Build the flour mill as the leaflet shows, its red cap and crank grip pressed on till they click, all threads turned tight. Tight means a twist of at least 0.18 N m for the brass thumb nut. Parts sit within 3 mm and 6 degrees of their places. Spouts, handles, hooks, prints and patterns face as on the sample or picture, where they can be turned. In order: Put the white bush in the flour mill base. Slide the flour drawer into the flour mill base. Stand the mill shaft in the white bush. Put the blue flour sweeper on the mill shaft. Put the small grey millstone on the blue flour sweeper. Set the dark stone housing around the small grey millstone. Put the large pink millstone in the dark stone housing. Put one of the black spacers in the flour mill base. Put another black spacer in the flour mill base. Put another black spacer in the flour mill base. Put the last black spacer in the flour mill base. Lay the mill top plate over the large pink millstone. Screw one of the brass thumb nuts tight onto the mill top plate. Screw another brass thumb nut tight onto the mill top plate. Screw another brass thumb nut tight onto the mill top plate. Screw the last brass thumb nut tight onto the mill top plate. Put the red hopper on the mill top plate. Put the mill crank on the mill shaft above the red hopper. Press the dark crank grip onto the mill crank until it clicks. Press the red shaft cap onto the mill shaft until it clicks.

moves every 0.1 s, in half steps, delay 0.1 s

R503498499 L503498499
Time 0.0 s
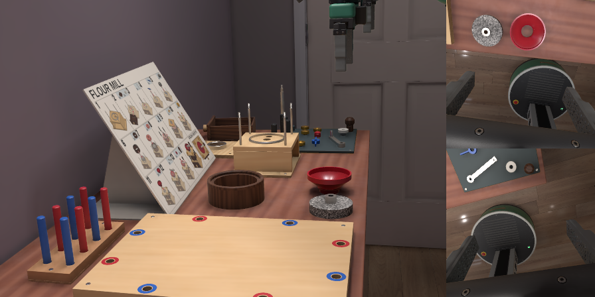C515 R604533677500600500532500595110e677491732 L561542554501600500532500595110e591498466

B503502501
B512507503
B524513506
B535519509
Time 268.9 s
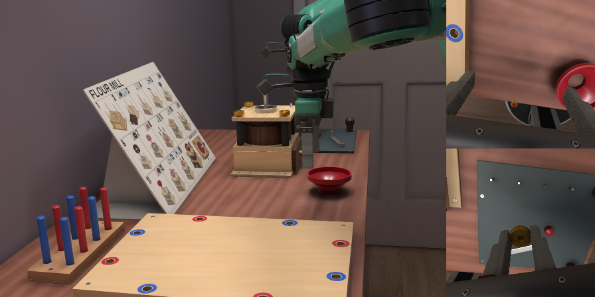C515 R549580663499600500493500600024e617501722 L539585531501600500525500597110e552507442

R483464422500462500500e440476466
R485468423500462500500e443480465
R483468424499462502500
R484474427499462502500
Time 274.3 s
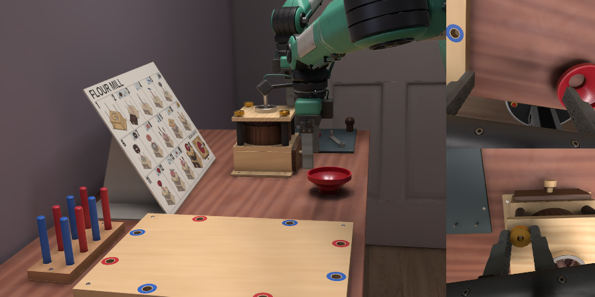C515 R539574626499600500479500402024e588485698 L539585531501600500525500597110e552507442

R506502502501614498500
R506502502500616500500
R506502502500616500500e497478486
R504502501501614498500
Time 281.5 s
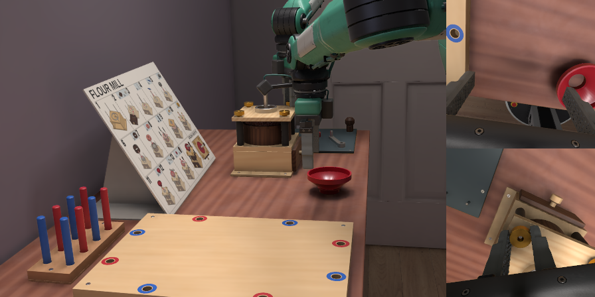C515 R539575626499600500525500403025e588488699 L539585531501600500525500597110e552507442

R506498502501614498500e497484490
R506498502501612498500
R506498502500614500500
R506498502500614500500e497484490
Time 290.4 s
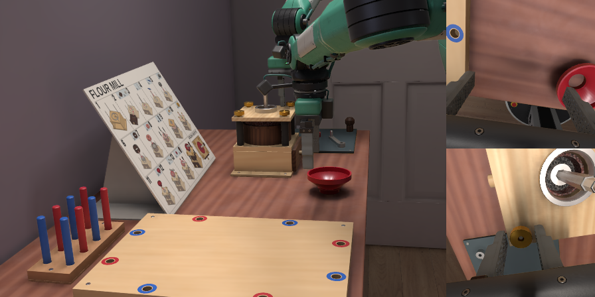C515 R539575626499600500402499518035e587479695 L539585531501600500525500597110e552507442

R502498501500388500500e499518508
R502500501500388500500
R502498501500388500500
R502498501500386500500e498516506
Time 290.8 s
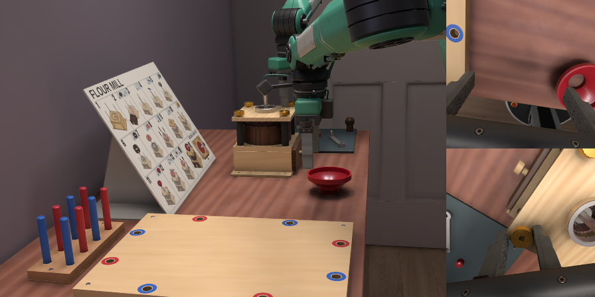C515 R539575626500600500418500443032e587483697 L539585531501600500525500597110e552507442

R502498501500386500500
R502498501500388500500
R502500501498386499500e500516506
R503498499498388499500
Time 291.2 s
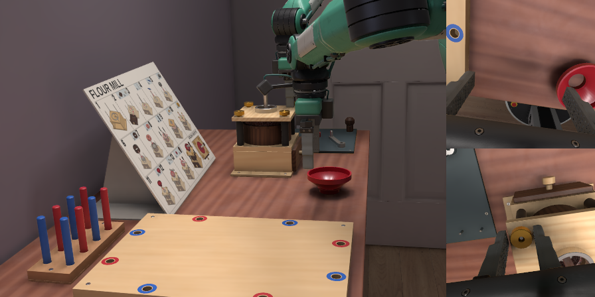C515 R539575626500600501487501401032e587486698 L539585531501600500525500597110e551506442

R503498499500388500500
R504498501499390502500
R504498501500406500500e500510504
R502500501500426500500
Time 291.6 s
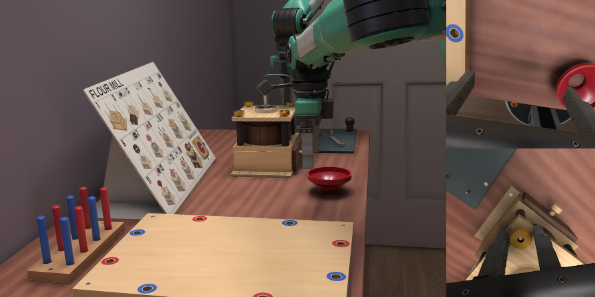C515 R539575626500600501564501423032e588490700 L539585531501600500525500597110e551506442

R500498500500448500500
R502498501500466500500
R502498501500484500500
hold
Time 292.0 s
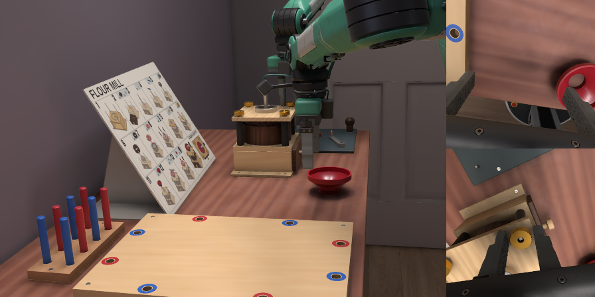C515 R539575626500600501590501456032e588491700 L539585531501600500525500597110e552506442

hold
R502498501500528500468
R504498501500558500500e498494495
R502498501499586502500
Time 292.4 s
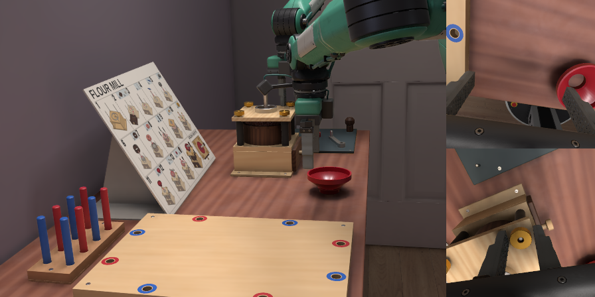C515 R539575626500600501587501451025e587491700 L539585531501600500525500597110e552506442

R502498501499602502500e500488496
R502498501500610500500
R502498501500612500500
R502498501500614500500e497486490
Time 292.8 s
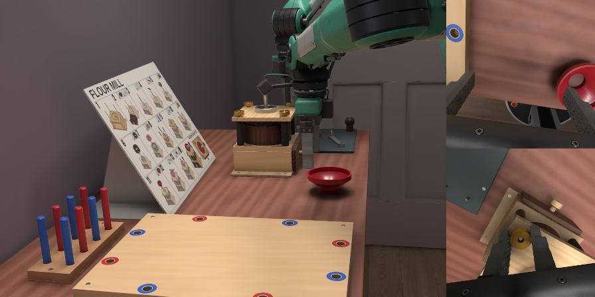C515 R539575626500600500535500406025e588488699 L539585531501600500525500597110e552506442

R501498503500610500500
R501498503502590501500
R501498503502568501500
R501498503500556500500
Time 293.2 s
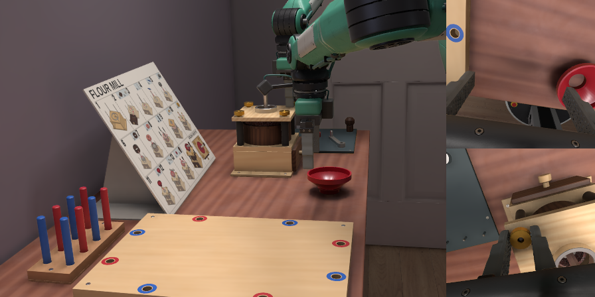C515 R539575626500600500461500408025e588486698 L539585531501600500525500597110e552507442

R503498503500552500500e497490492
R503498503502552501500
R503498503502552501500
R503498503500550500500
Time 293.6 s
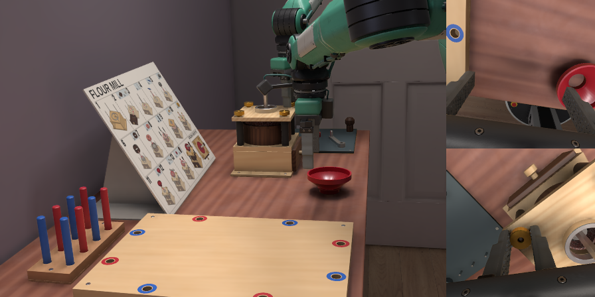C515 R539575626499600500428500431025e587483697 L539585531501600500525500597110e551506442

R503498503500550500500
R503498503500552500500
R503498503500552500500
R503498503500552500500e497490490
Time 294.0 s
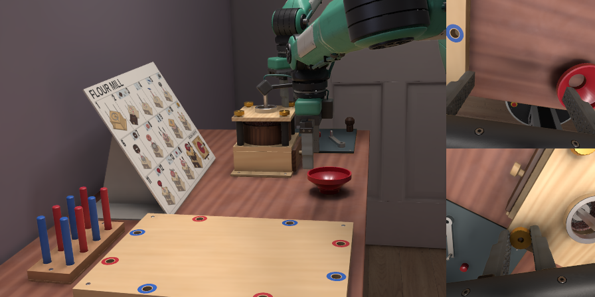C515 R539575625499600500407499462025e587482696 L539585531501600500525500597110e552506442

R503498503501550498500
R504498501500492500500
hold
hold
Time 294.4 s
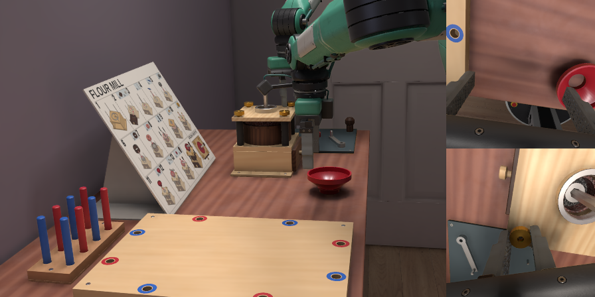C515 R539575626500600500401500483024e588481696 L539585531501600500525500597110e552507442

hold
hold
R503498499499498502510
R503498499499498502509
hold
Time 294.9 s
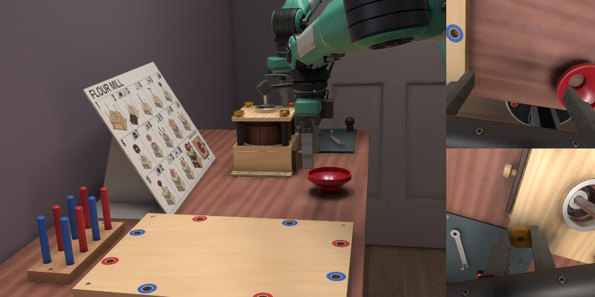C515 R539575626499600500403499477024e588482696 L539585531501600500525500597110e552507442

hold
hold
hold
R504488501 L507502509
R504476501500498500500 L513506522
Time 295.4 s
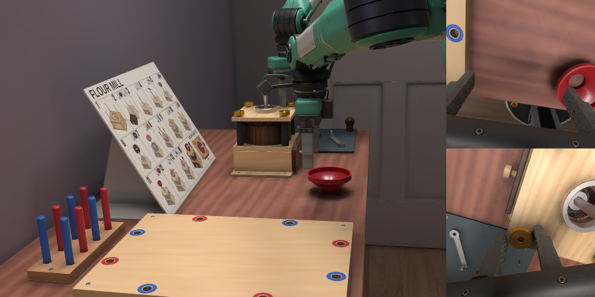C515 R539575626499600500403499476033e588482696 L539585531501600500525500597110e552507442

R503468503500486500500 L522512543
R505468504500472500500 L530520561
R506478511500452500500 L538526577
R510490517500438500500 L543530586e438514596
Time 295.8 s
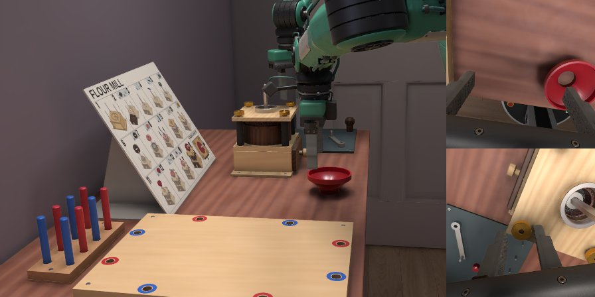C515 R540569626499600500406499466033e590480697 L543588539501600500525500597110e545508450

R515498521500432500500 L543528582
R520500525500430500500 L537524570
R522500526500432500500 L527516547
R522500526500432500500e523512524 L517508528
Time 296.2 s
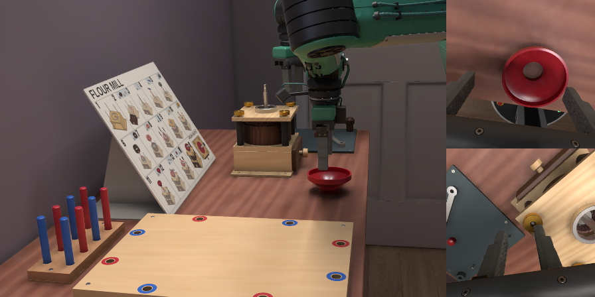C515 R542569630499600500432499426033e593482702 L552594556501600499525501597110e534512469

R523502528500430500500e525510525 L508502512
R523504528500430500500e526512526
R524506531500430500500
R524506533500430500500
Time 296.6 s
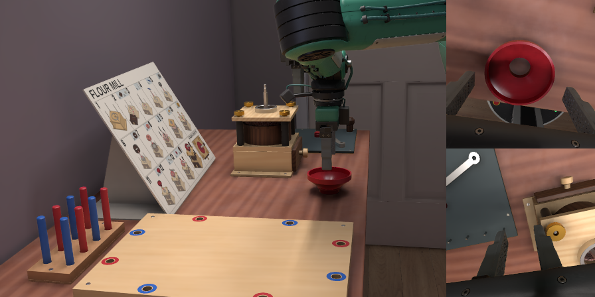C515 R546569636500600500476500403033e599485708 L554596560501600500525500597110e532513473

R524504533500430500500
R525506534500430500500e532512523
R525506534500432500500
R525506534502430501500
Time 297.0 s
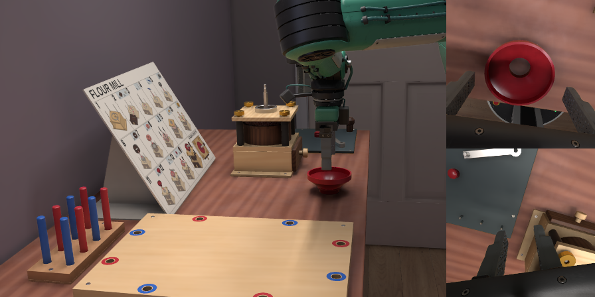C515 R551571644500600500528500404033e606488713 L554596560501600500525500597110e532513473

R527508534500430500500
R527508534500430500500e538514524
R527508536500430500500e539512522
R525508536500432500500e538512519
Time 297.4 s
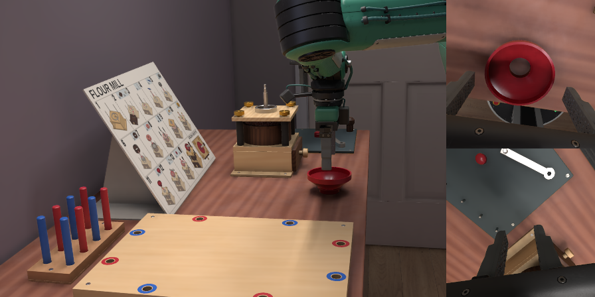C515 R557573651500600500571500430033e615491719 L554596560501600500525500597110e532513473

R525510534500432500500 L503500499
R525510534500432500500
R527510534500430500500
R527510536500430500500e543516517
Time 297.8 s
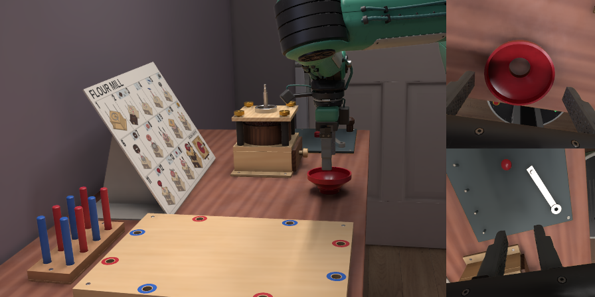C515 R562575659500600500596500473033e624495723 L554596560501600500525500597110e532513473

R527512534500430500500e542512514
R525512534500430500500e539510511
R524510533500430500500
R524510533500430500500
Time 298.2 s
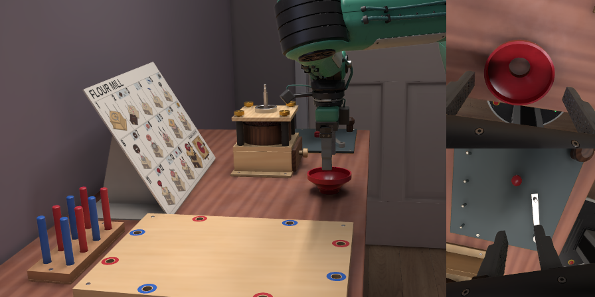C515 R567578667500600500597500524033e634498727 L554596560501600500525500597110e532513473

R525512534500430500500
R525512534502432501500
R526512532502430501500
R525514529500432500500
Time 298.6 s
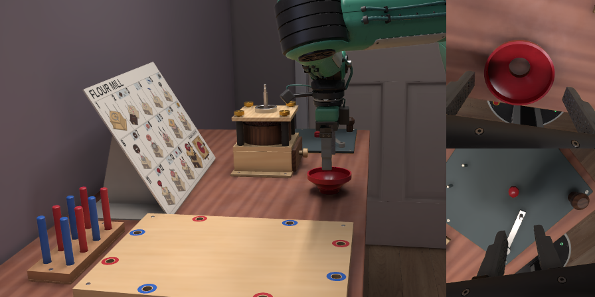C515 R572581674500600500573500568033e644502729 L554596560501600500525500597110e532513473

R521512528500438500500
R517510522500446500500
R512506513500462500500
R508504507500476500500
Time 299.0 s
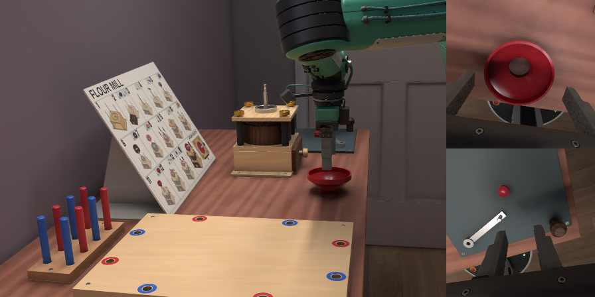C515 R576584680500600500535500594033e652506730 L554596560501600500525500597110e532513473

R503500503
R502498501502496501500
hold
R501498496500500500500
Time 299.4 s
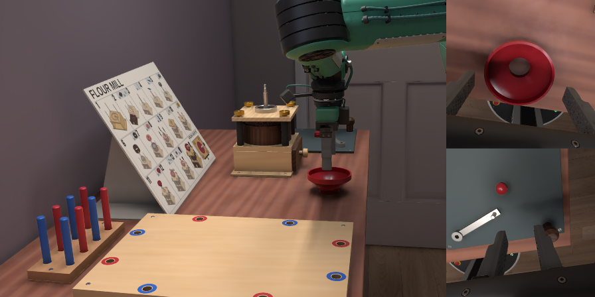C515 R577584682499600500525500597033e654507730 L554596560501600500525500597110e532513473

hold
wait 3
R501498496 L500500496
hold
hold
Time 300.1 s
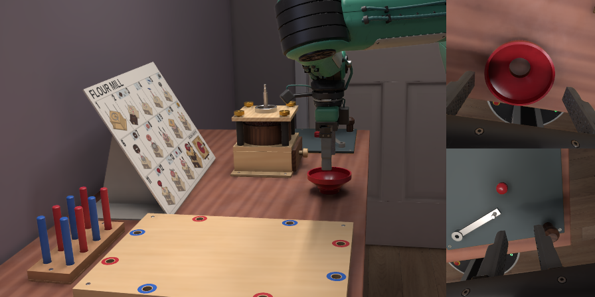C515 R577585682500600500525500597033e654507730 L554596559501600500525500597110e532513473

hold
L501510498
L503524497
L503544497
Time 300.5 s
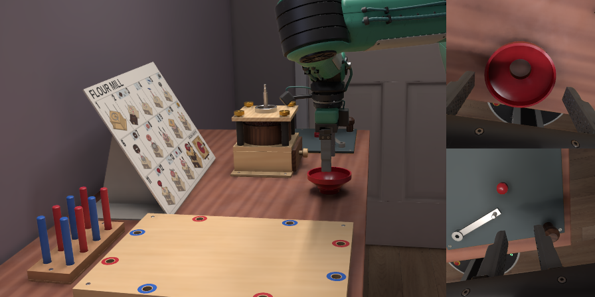C515 R577585682500600500525500597033e654507730 L553597559501600500525500597110e532514473

L503556497
L503550497
L501534498
L501516498e498502506
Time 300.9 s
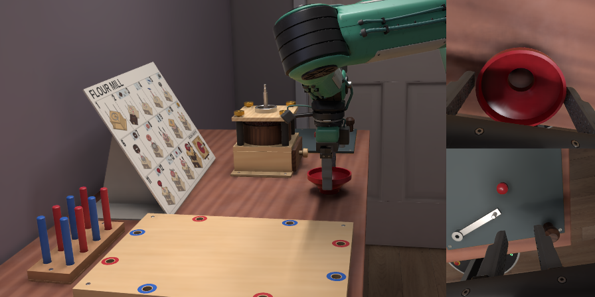C515 R577585681500600500525500597033e654507730 L554608559501600499525500597110e532520474

Le499496504
R501496498
hold
L501498498500500500495
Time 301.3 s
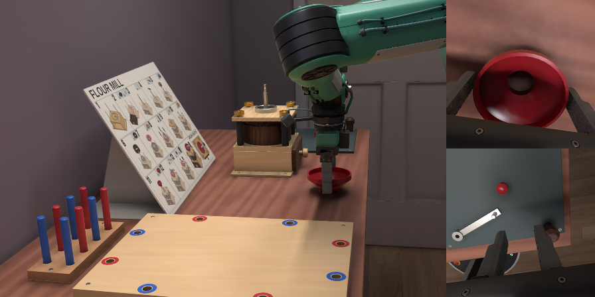C515 R577584682500600500525500597033e654507730 L554609559501600500525500597110e531521475

hold
L503498499500500500495
hold
L501500498500500500495
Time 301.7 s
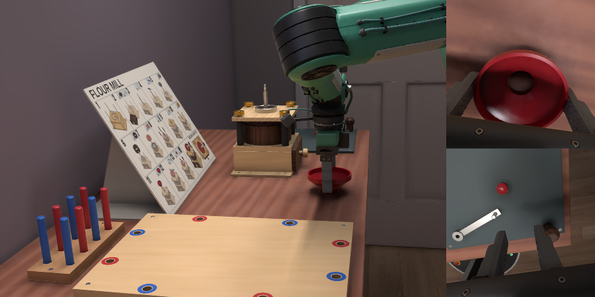C515 R577584681500600500525500597033e654507730 L554609559501600499525500597100e531520475

L501500498
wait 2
L501488498500500500495
L501474498
L501448498
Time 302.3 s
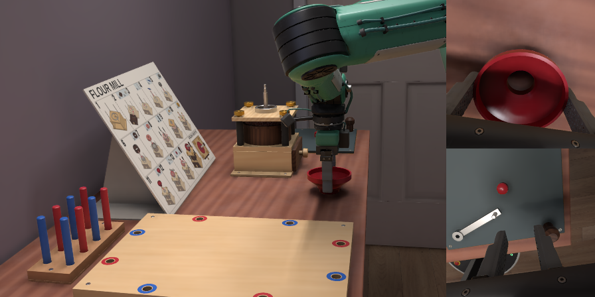C515 R577584682500600500525500597033e654507730 L554608559501600499525500597099e531520475

L502426501
L497406507
L494394515
L486392525e499436508
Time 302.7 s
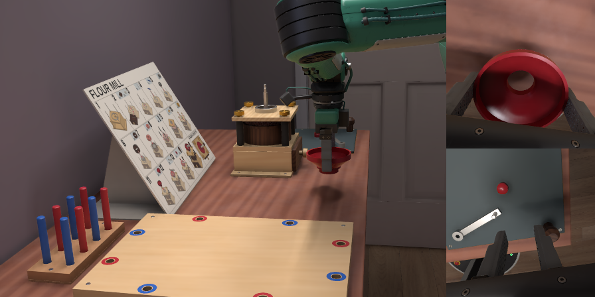C515 R577584681500600500525500597033e654507730 L553594560501600500525500597099e532512473

L482398534e496440520
L476402544e495446535
L472412554e492454542
L464418563e491458555
